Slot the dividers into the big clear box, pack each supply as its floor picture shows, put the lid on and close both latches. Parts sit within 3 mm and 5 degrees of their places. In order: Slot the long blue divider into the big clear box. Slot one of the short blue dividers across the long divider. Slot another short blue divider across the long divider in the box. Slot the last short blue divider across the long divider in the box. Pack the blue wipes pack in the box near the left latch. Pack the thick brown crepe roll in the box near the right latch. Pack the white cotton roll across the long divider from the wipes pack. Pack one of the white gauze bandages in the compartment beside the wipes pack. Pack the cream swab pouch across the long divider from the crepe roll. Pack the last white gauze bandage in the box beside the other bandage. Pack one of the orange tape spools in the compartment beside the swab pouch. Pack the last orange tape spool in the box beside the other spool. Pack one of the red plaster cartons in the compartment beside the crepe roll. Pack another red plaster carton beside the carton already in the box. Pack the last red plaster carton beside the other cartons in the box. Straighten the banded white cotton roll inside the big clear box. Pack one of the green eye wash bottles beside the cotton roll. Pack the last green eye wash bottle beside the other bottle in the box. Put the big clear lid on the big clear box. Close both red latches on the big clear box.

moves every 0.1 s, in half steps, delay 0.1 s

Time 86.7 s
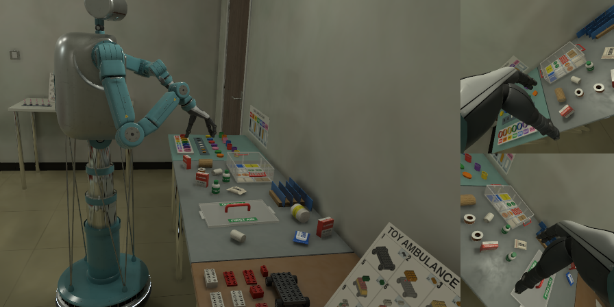C518 R472605640500600500591500542096t515488623i521606624m504606625e410596584 L437592717500600500409500458096t515512623i521394624m504394625e380550772

hold
B504498505
B516493517
B530486532
B541481544
B547479550
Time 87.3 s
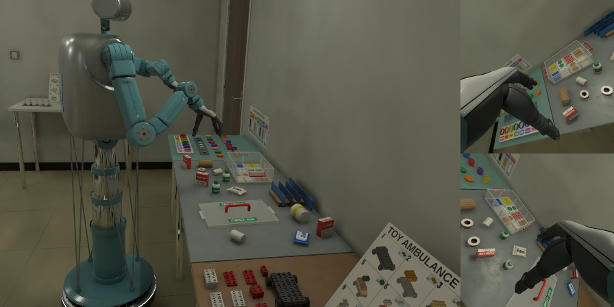C518 R485605650500600500587500550096t515488623i521606624m504606625e429596589 L444592724500600500413500450096t515512623i521394624m504394625e383550774

B546480549
B538483541
B526488528
B511495513
hold
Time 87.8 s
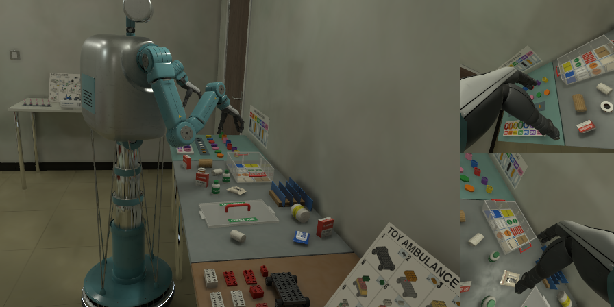C518 R506605668499600500579501561096t515488623i521606624m504606625e457596600 L455592737500600500421500439096t515512623i521394624m504394625e387550777

hold
hold
hold
hold
hold
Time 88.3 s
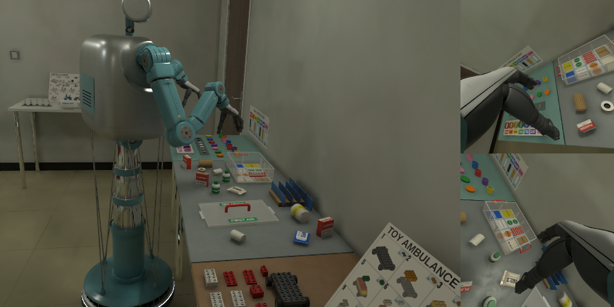C518 R504605668500600500580500560096t515488623i521606624m504606625e456596600 L454592736500600500420500439096t515512623i521394624m504394625e386550777

hold
R500502500 L500502500
R502510501e501508498 L502510501e499524497
R500520500e503518499 L500520500e498548493
R498530499e503530499 L498530499e498562493
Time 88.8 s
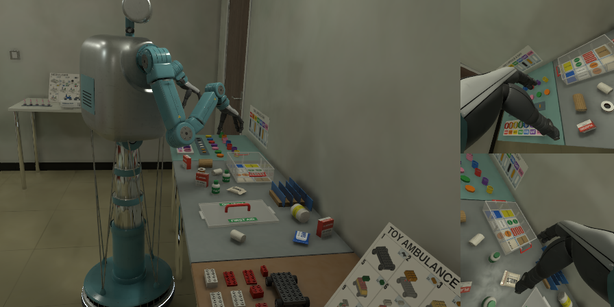C518 R504607668500600500580500560096t515488623i521606624m504606625e456598599 L454594736500600500420500439096t515512623i521394624m504394625e386555776

R500538500e503538499 L500538500e498568493
R502546501e501542498 L502546501e498572493
R502554501e497544495 L502554501e497576491
R500550500e499542496 L500550500e498570493
R500542500e503542499 L498544499e501562496
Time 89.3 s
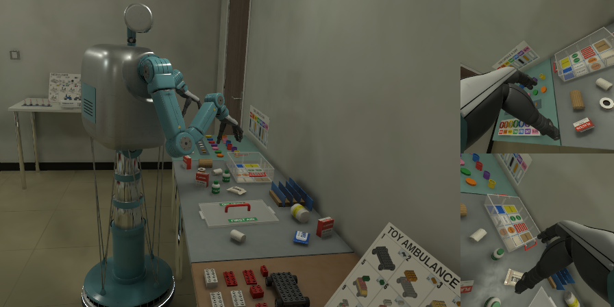C518 R504620668500600500580500560096t515488623i521606624m504606625e456609598 L454606736500600500421500439096t515512623i521394624m504394625e385574774

R500542500e503542499 L500544500e503560497
R500546500e503544499 L500546500e504562495
R500546500e502544501 L500544500e504562495
R500540500e504544501 L500542500e505558497
R500542500e504544501 L502542501e505558497
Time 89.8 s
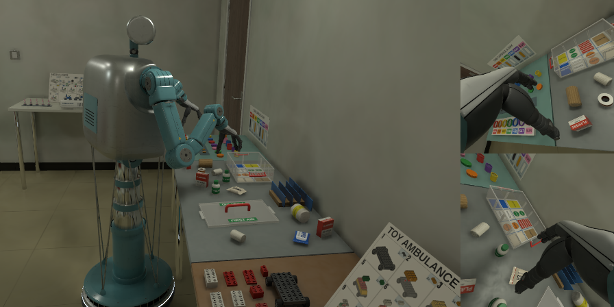C518 R504631668500600500580500561096t515488623i521606624m504606625e456621598 L454618736500600500420500439096t515512623i521394624m504394625e386590773

R500544500e504544499 L500544500e506560496
R500546500e504544499 L500544500e504562495
R500544500e504544499 L500544500499500502500e506562496
R500544500499500502500e504544501 L500544500e506560496
R500542500e504542501 L500544500e506560496
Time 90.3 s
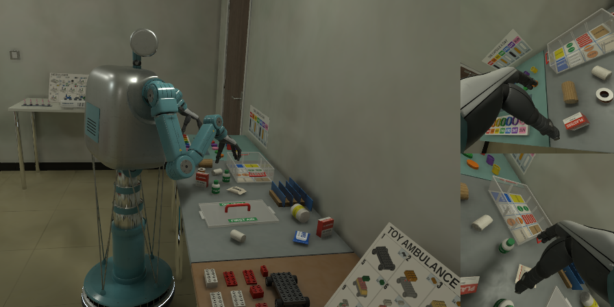C518 R504644668499600500580501561096t515488623i521606624m504606625e457633598 L454630736499600500420499439096t515512623i521394624m504394625e387606772

R500540500500500500500e502542501 L500542500e506558496
R500542500e503542499 L500540500e506558496
R500542500e503542499 L500542500e506560496
R500542500e503542499 L500542500e506560496
R500540500e503542499 L500540500e508552501
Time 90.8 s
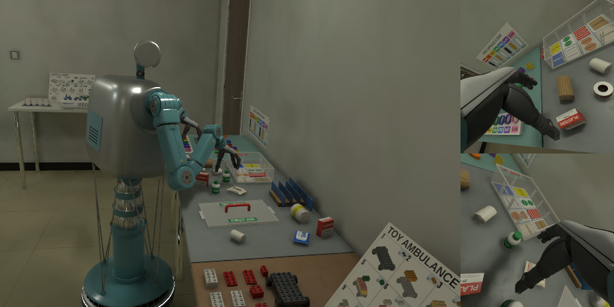C518 R504655668499600500580501560096t515488623i521606624m504606625e458644598 L454641736499600500420499439096t515512623i521394624m504394625e389622771

R500538500e505540497 L500538500e511538510
R500532500e506540500 L500532500501500498500e518528516
R500524500e510536501 L500524500e520520517
R500512500e506522500 L500512500e513510511
Re503506499 Le507500504
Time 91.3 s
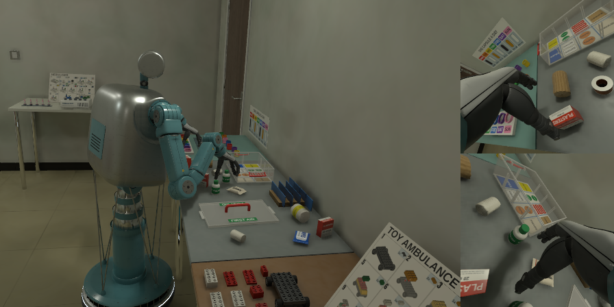C518 R504662668499600500580501561096t515488623i521606624m504606625e460653598 L454649736500600500420500439096t515512623i521394624m504394625e393629774

R500500500501500498500 L499500497
R498502499
R500502500
hold
R509500497
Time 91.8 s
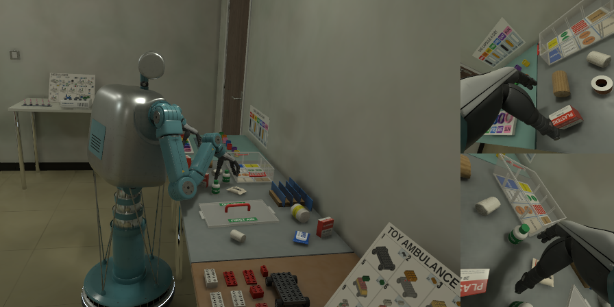C518 R504662668500600500580500561096t515488623i521606624m504606625e459653598 L454648736500600500420500439096t515512623i521394624m504394625e393629775

R525500489
R544502481
R561502474
R564500473
R549500479
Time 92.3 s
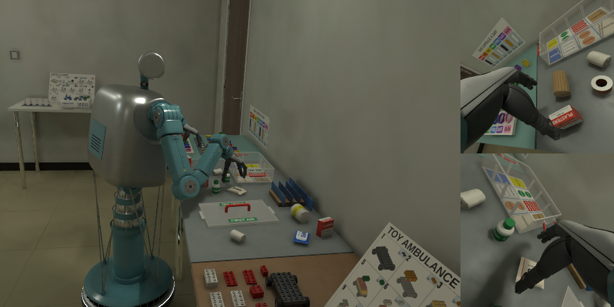C518 R516662663500600500580500561096t515488623i521606624m504606625e464650595 L454648736500600500420500439096t515512623i521394624m504394625e393629774

R530502487
R513502494
hold
R500500500
hold
B498497500
